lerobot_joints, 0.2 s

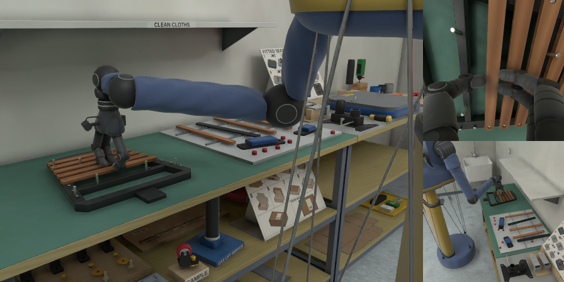R joints 13 7 -20 91 47 -104 1, 714 -196 791, 2 0 -100, 88 -48 1, 20, tips 0 -24 159, 15 18 160, -15 18 159. Torso joints 924. Base. Camera 82 763 1199, 30 -91 -28, -95 -32 0
{"j1.pos": 12.6, "j2.pos": 7.0, "j3.pos": -19.8, "j4.pos": 91.1, "j5.pos": 47.4, "j6.pos": -104.1, "j7.pos": 0.6, "grip.pos": 13, "thumb_x.pos": 0.0, "thumb_y.pos": -24.4, "thumb_z.pos": 158.9, "index_x.pos": 15.2, "index_y.pos": 18.3, "index_z.pos": 159.8, "middle_x.pos": -15.2, "middle_y.pos": 18.3, "middle_z.pos": 159.5, "t1.pos": 924.2, "forward.pos": 0.0, "left.pos": 0.0, "turn_left.pos": 0.0}

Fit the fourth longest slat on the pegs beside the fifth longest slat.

{"j1.pos": 12.6, "j2.pos": 6.9, "j3.pos": -19.6, "j4.pos": 91.0, "j5.pos": 47.4, "j6.pos": -104.1, "j7.pos": 0.5, "grip.pos": 20, "thumb_x.pos": 0.0, "thumb_y.pos": -28.4, "thumb_z.pos": 158.9, "index_x.pos": 15.2, "index_y.pos": 26.3, "index_z.pos": 160.8, "middle_x.pos": -15.2, "middle_y.pos": 26.3, "middle_z.pos": 160.5, "t1.pos": 924.2, "forward.pos": 0.0, "left.pos": 0.0, "turn_left.pos": 0.0}
